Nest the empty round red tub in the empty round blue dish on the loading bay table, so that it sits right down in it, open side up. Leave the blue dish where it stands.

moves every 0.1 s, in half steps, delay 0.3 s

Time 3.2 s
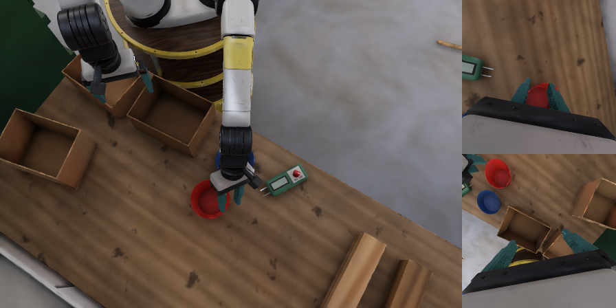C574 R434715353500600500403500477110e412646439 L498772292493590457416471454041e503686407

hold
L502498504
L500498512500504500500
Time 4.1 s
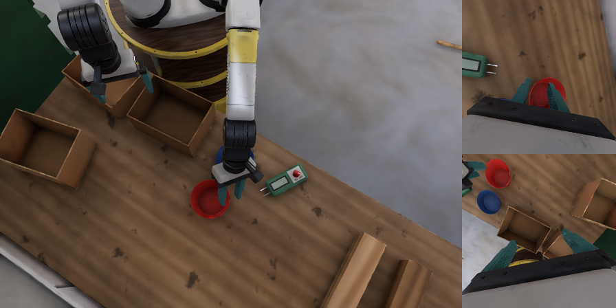C574 R434715353500600500403500477110e412646439 L498773298489590457413471460041e506682410

L494536496
L494530488
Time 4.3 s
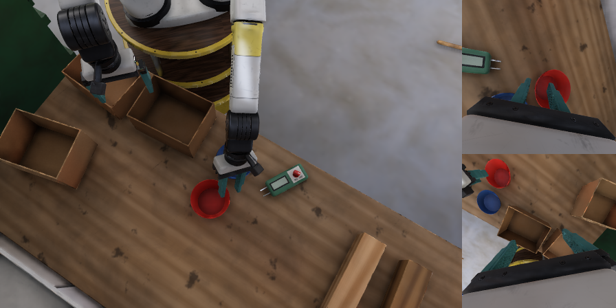C574 R434715353500600500403500477110e412646439 L497774303486590458410471467041e509679413

L498518492
L500508498
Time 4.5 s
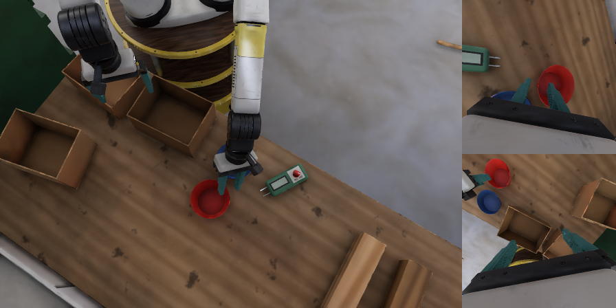C574 R434715353500600500403500477110e412646439 L497778304484590459409470469041e511679413

L500502502
hold
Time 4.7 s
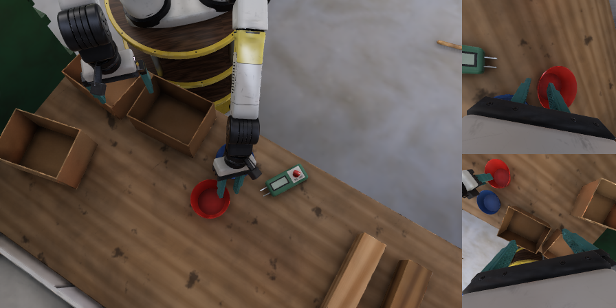C574 R434715353500600500403500477110e412646439 L496781303484590459410470469041e510682411

L500498502500500500460
hold
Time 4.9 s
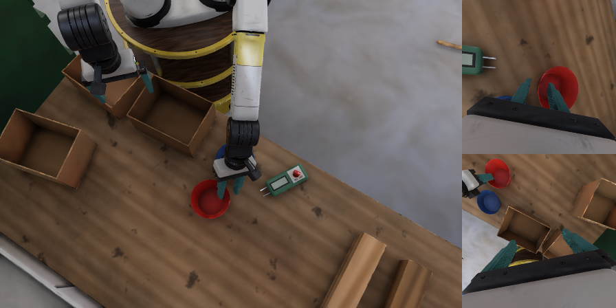C574 R434715353500600500403500477110e412646439 L496782302484590459410471469041e510683410

hold
hold
hold
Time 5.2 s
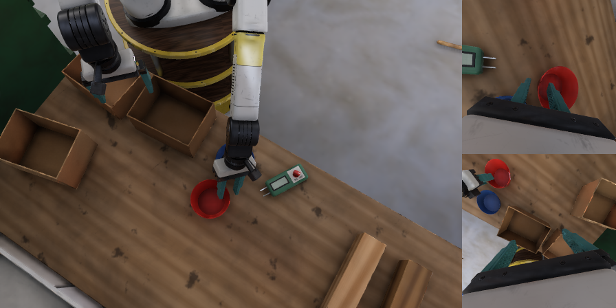C574 R434715353500600500403500477110e412646439 L496782302484590459410471469041e510683410

hold
hold
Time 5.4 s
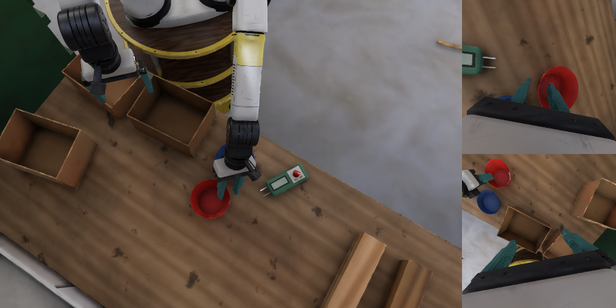C574 R434715353500600500403500477110e412646439 L496782302484590459410471469038e510683410

hold
L500496502
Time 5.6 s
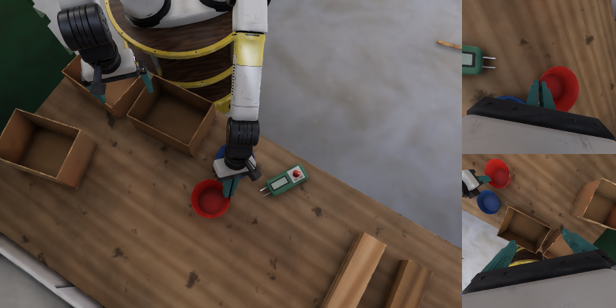C574 R434715353500600500403500477110e412646439 L496782302484590459410471469005e510683410

L500486502
L500472502
L500452502
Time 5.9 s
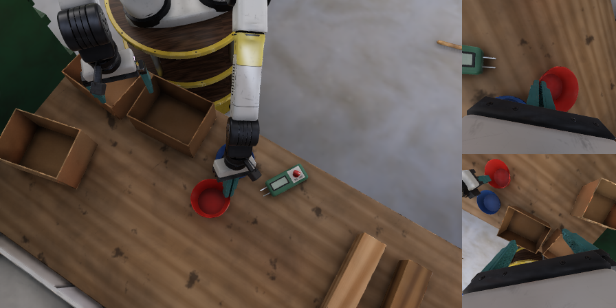C574 R434715353500600500403500477110e412646439 L496782302484590459410471469004e510683410

L500440502
L500448504
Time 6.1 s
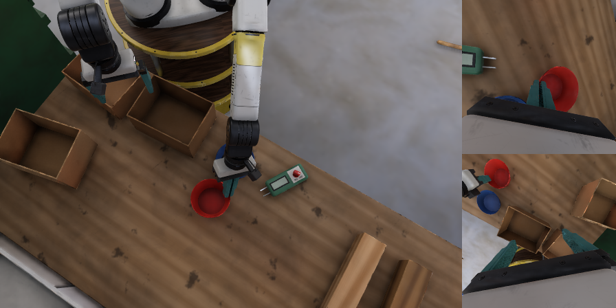C574 R434715353500600500403500477110e412646439 L496781302485590459410471469004e510682411

L500464502
L500482502
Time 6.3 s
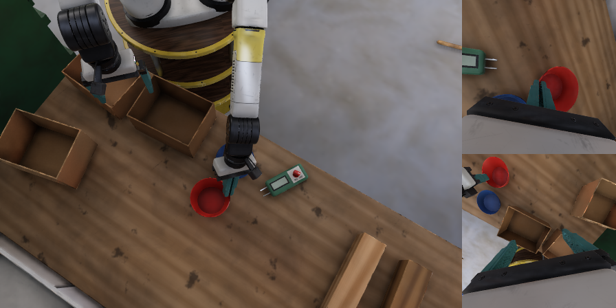C574 R434715353500600500403500477110e412646439 L496776302485590459410471469004e510680412

hold
hold
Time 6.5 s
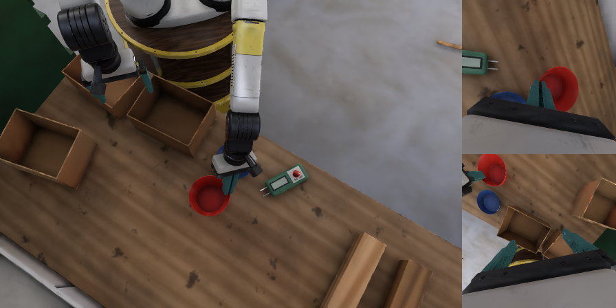C574 R434715353500600500403500477110e412646439 L496770303485590459410471469004e509678413

L506494512
L514490526
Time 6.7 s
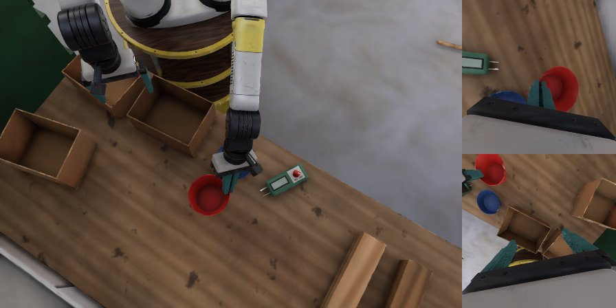C574 R434715353500600500403500477110e412646439 L496768302485590459410471469004e509678414

L528484548
L540482568
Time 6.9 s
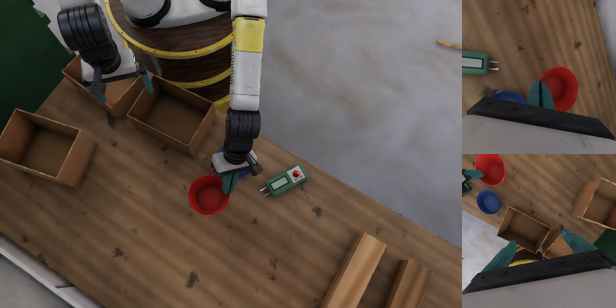C574 R434715353500600500403500477110e412646439 L496768302485590459410471469004e509678414

L547488582
L549498588502502498500
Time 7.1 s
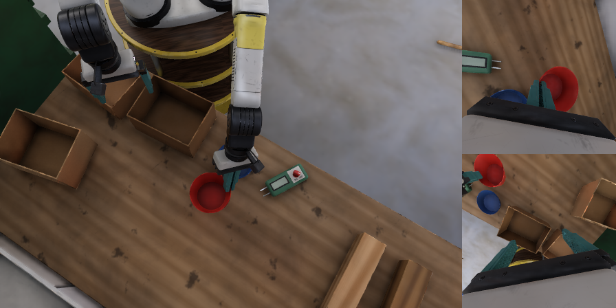C574 R434715353500600500403500477110e412646439 L498767305485590459410471469004e510675416

L545510584
L539518574
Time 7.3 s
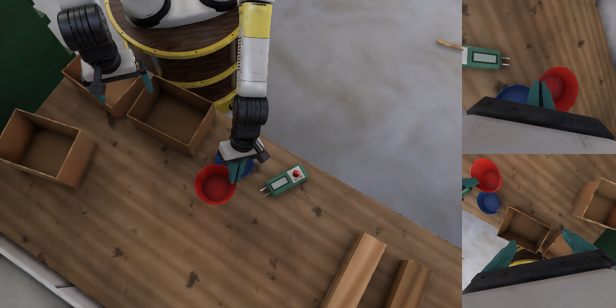C574 R434715353500600500403500477110e412646439 L502766312485590459409471469004e513670422

L530518554
L518512534
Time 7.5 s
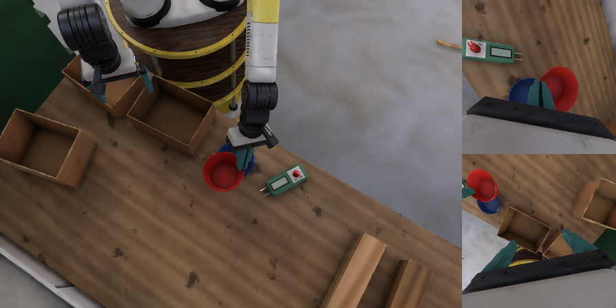C574 R434715353500600500403500477110e412646439 L508765321485590459409471470004e517665429

L508506516
hold
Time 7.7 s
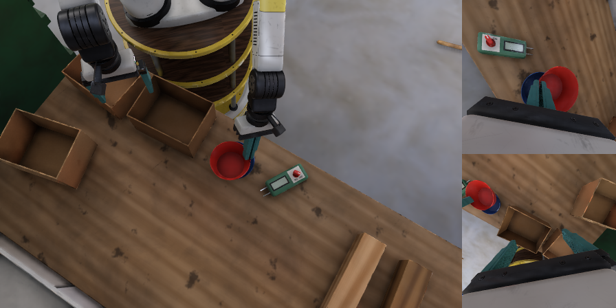C574 R434715353500600500403500477110e412646439 L511767328485590459409472470004e520662434

hold
L500510502
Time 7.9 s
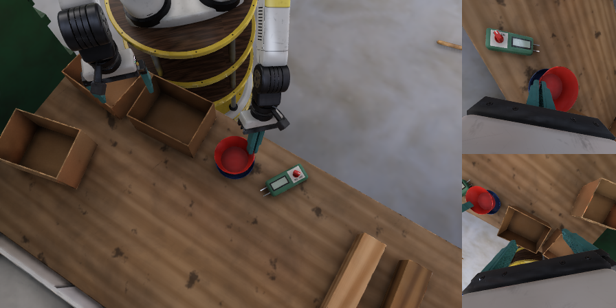C574 R434715353500600500403500477110e412646439 L515769333485590460409472470004e522661436

L500524502502498500500
L500540502
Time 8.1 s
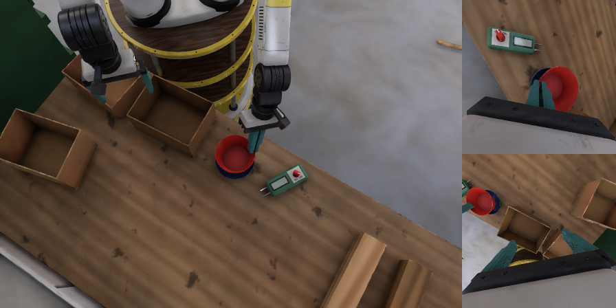C574 R434715353500600500403500477110e412646439 L515769334485590460409472470004e522661436

L498546502
L498536502
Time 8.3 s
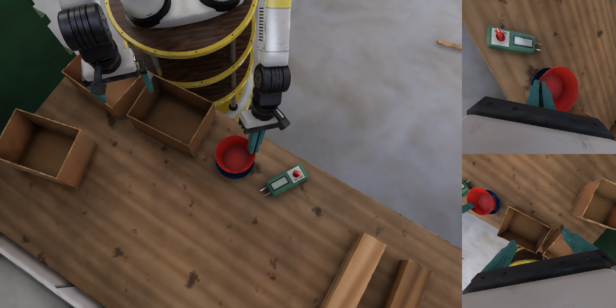C574 R434715353500600500403500477110e412646439 L515771334485591460409472470004e522661436

L498524502500500500522
L500510502
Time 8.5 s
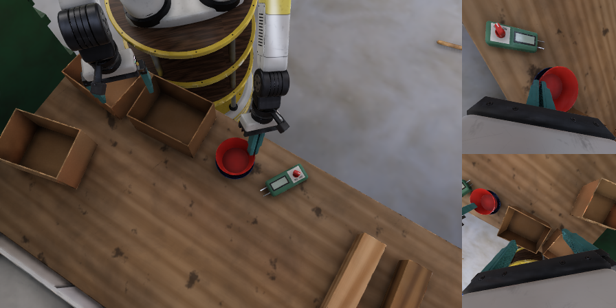C574 R434715353500600500403500477110e412646439 L515776334486591461409472469004e522663434

L500502502
hold
